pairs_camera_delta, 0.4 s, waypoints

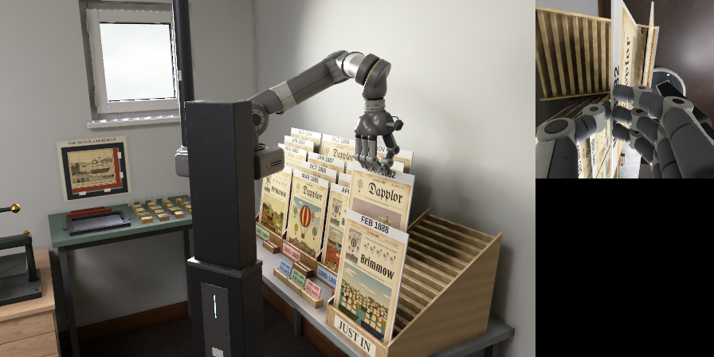R 322 -28 1370, 11 96 26, -89 21 -41, 0, tips 0 -27 176, 30 -7 167, 0 -7 167, -30 -7 167. Base. Camera 820, -3 -97 -23

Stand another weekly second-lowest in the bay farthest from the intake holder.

position x=-32 y=-95 z=+105 rotation rx=+0.3 ry=-0.1 rz=+0.2 thumb thumb_x=+0 thumb_y=+27 thumb_z=-11 index index_x=+0 index_y=-13 index_z=-10 middle middle_x=+0 middle_y=-13 middle_z=-10 ring ring_x=+0 ring_y=-13 ring_z=-10
